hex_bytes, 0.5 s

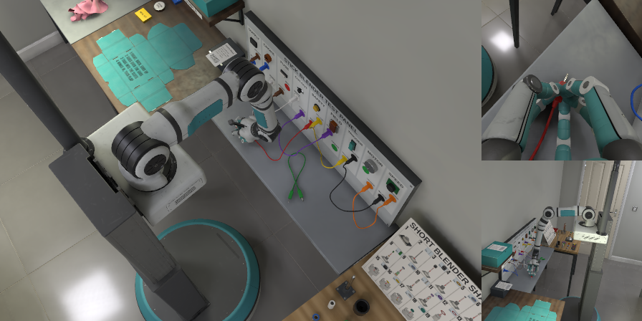R -121 1669 999, -47 73 49, 84 21 50, 6, tips 0 -10 142, 8 -3 140, 5 8 141, -4 13 143, -12 -9 143. Base. Camera 1692, -6 89 45, 100 7 0

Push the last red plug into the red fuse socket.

8497A77A4800800800F4B8008777A677B8217817A678E77F85478777387C83577E800800800
